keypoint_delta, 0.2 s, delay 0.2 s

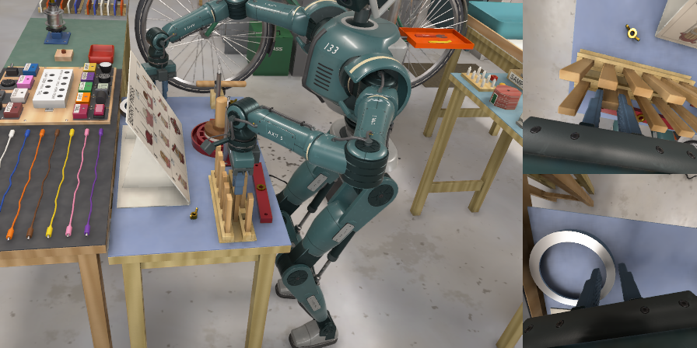R -281 827 1551, 0 100 0, 86 0 51, 28. L 12 754 974, 0 100 0, -19 0 98, 23. Base. Camera 872, 6 59 81, 100 -9 0

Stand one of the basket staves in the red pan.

R500500500500499500500499500 L500432500504501477495501522 B500500500
